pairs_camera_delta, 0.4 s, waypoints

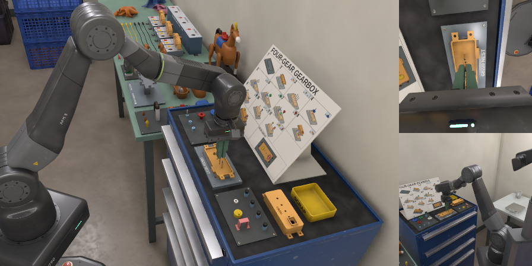R 67 64 1064, -6 78 62, -95 15 -27, 2. Base. Camera 771, 6 -78 -62

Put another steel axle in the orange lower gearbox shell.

position x=+0 y=+5 z=+4 grip=-2 | base forward=+0 left=+0 turn_left=+0.0
